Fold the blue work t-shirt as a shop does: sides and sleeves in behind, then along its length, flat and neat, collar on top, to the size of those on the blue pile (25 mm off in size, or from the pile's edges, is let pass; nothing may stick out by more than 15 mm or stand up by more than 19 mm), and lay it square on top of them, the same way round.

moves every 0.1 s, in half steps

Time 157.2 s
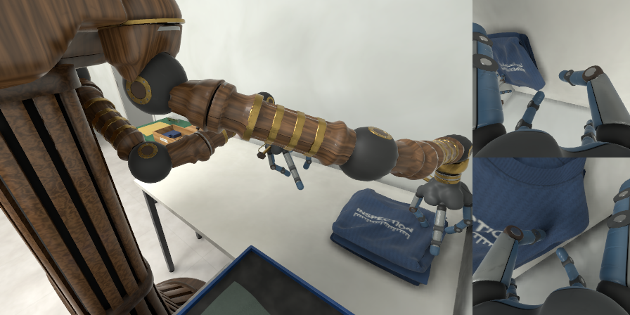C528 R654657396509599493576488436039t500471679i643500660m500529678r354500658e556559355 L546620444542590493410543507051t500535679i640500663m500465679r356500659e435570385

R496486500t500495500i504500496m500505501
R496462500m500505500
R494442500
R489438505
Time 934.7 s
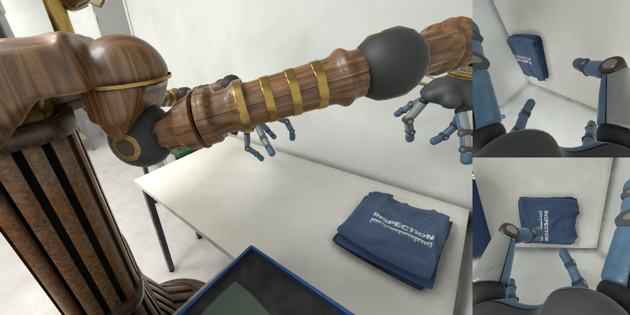C528 R632582412482598509598518500055t500464679i646500658m500539679r354500657e555517350 L528600454553580472417556501119t500569679i646500658m500431679r354500658e426568551

R496540526498500490500t500505500m500494500e505516511
R496542528500502489500t500503500m500494500e503512507
R496540528500502489500t500505498i499500501m500494497r501500501
R496542528500500489500t500501500i501500500m500497500r499500500
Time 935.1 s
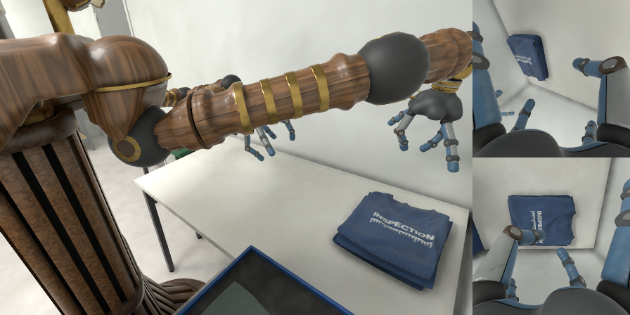C528 R632593419489599508599511499038t500472678i645500658m500529678r355500657e555519350 L528600454553580472417556501119t500569679i646500658m500431679r354500658e426568551

R498546527500500489500
R498548527499500487500
R499548529499500487500r501500501e504518516
R499546529499500487500e503514518
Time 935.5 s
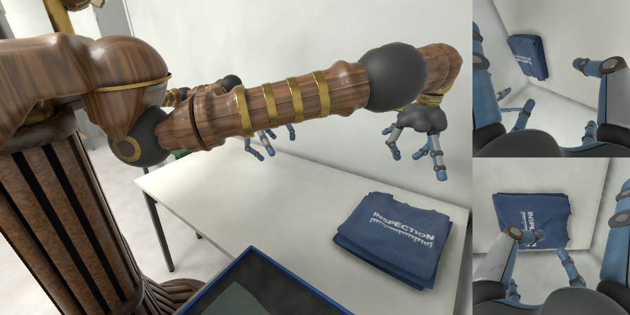C528 R633603424497600507600503499039t500471679i645500659m500530679r353500657e556522350 L528600453553580472417556501119t500569679i646500658m500431679r354500658e426568551

R498548527499500487500
R498550527499500487500
R500550526499500487500
R498548527498500486500
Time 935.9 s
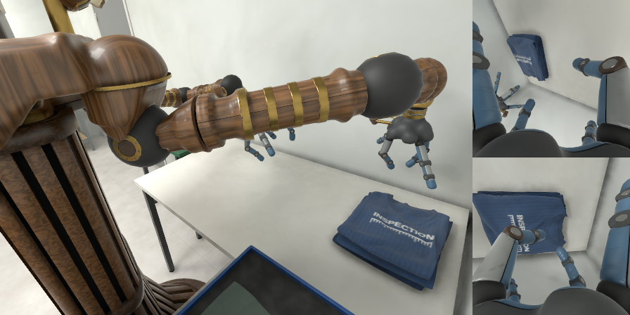C528 R634616431507600505600493499040t500470679i644500659m500530679r354500657e557526352 L528600453553580472417556501119t500569679i646500658m500431679r354500658e426568551

R498548527498500484500e503516523
R499548529498500484500e502518525
R501546528498502484500e503522529
R501546528498502484500e502522530
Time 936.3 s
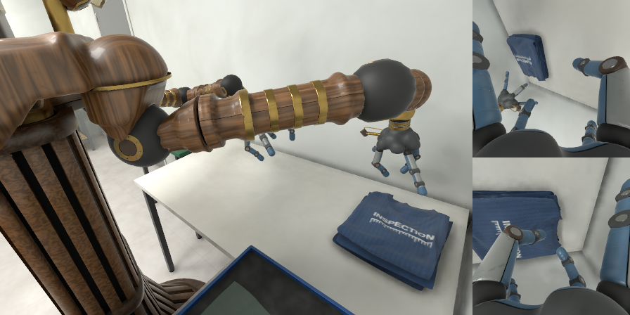C528 R635625436517599503599483498040t500470679i644500659m500530679r354500657e558529356 L528600454553580472417556501119t500569679i646500658m500431679r354500658e426568551

R502546525498500484500e502522532
R501544523498500484500e502524530
R500542522498500484500e502524530
R499542518498500486500e502526532
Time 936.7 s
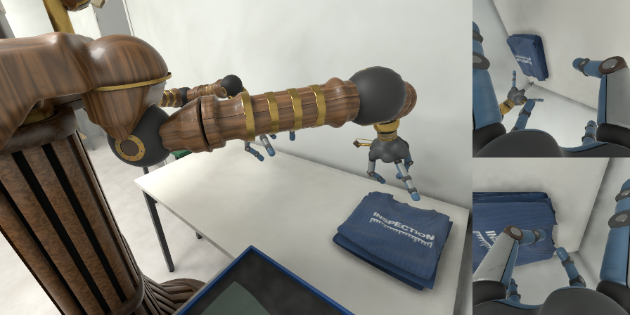C528 R637637442529596500596471499040t500470679i644500659m500530679r354500657e558532361 L528600454553580472417556501119t500569679i646500658m500431679r354500658e426568551

R500538515500500489500e502526530
R499538513499500492500e499526529
R499534509
R496532506
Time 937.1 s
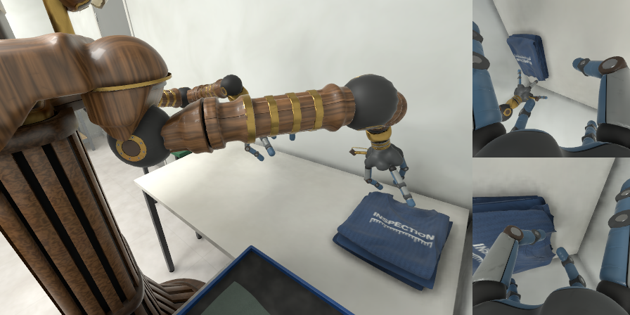C528 R638645444533594500594467499040t500470679i644500659m500530679r354500657e558537366 L528600454553580472417556501119t500569679i646500658m500431679r354500658e426568551

R497530503501500497500
R497528503
R497522503
R496518502
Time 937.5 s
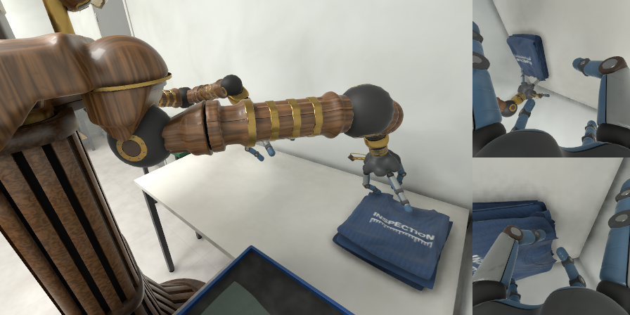C528 R638652445534594500594466498040t500470679i644500659m500530679r354500657e558541367 L528600453553580472417556501119t500569679i646500658m500431679r354500658e426568551

R496510500
hold
hold
hold
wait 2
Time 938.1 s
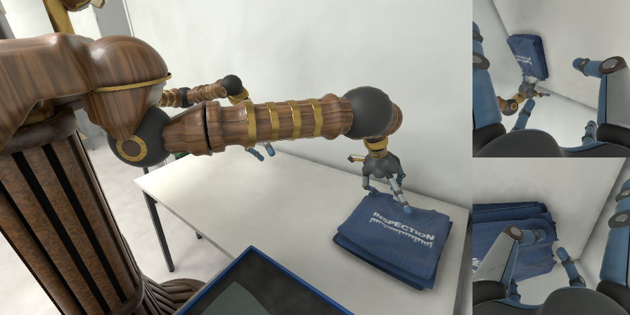C528 R638653445534594500594466499040t500470679i644500659m500530679r354500657e558542367 L528600454553580472417556501119t500569679i646500658m500431679r354500658e426568551

R500496500
hold
R497496499
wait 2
R497506499
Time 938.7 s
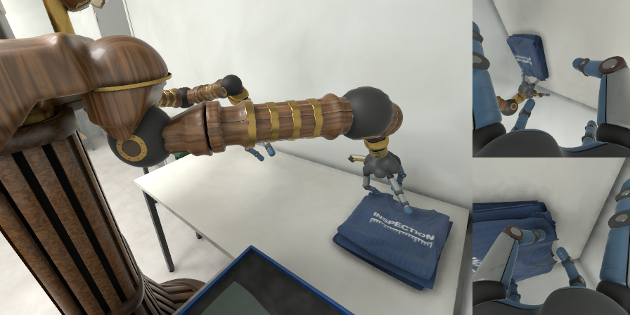C528 R638653445534594500594466498040t500470679i644500659m500530679r354500657e558543367 L528600454553580472417556501119t500569679i646500658m500431679r354500658e426568551

R498514501
R496514502
R496510500e499510518
Re500510515
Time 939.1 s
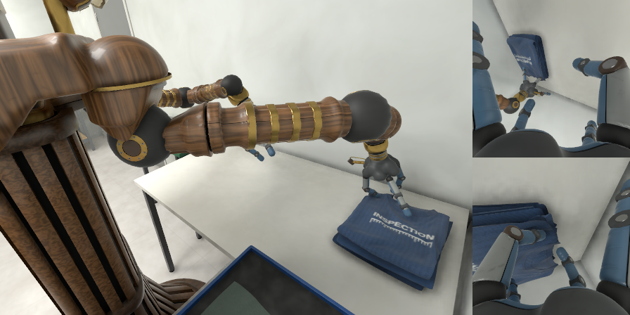C528 R638656445534594500594466498039t500471679i644500659m500530679r354500657e558544368 L528600454553580472417556501119t500569679i646500658m500431679r354500658e426568551

R496498502
R496500502
R497500503
R496498506
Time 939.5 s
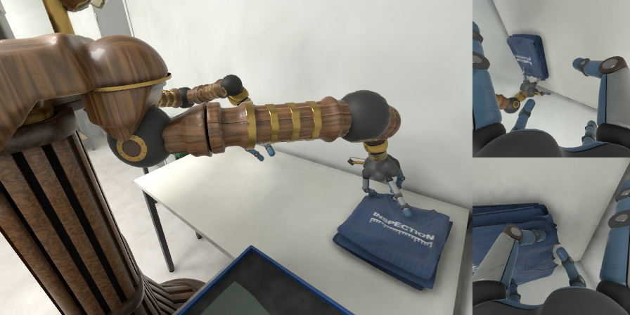C528 R638657445534594500594466498039t500471678i644500659m500530679r354500657e558545368 L528600453553580472417556501119t500569679i646500658m500431679r354500658e426568551

R496498506t500498501
R496498506
R495498504
R495498504
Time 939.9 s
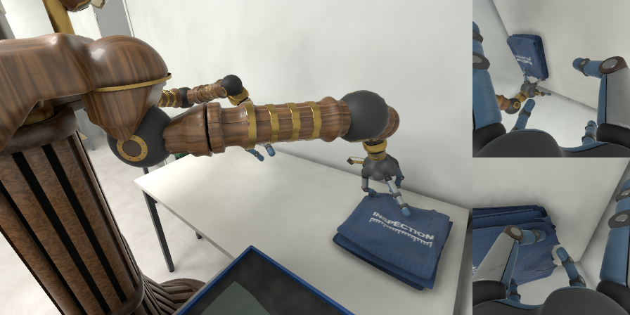C528 R638657446534594500594466499039t500471679i644500659m500530679r354500657e558545369 L528600454553580472417556501119t500569679i646500658m500431679r354500658e426568551

R495498504
Rt500498501
hold
hold
Rt500498501
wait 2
R496498502
R497498503
